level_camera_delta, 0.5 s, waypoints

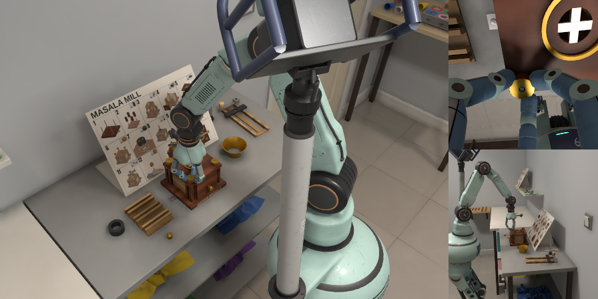R -87 931 868, 0 100 1, 99 0 16, 18, tips 0 -18 147, 14 8 146, -11 14 145. Base. Camera 1049, 1 68 73, 100 -2 0

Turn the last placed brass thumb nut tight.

R501500497500500500510t500494499i505502500m495503500 B500500500
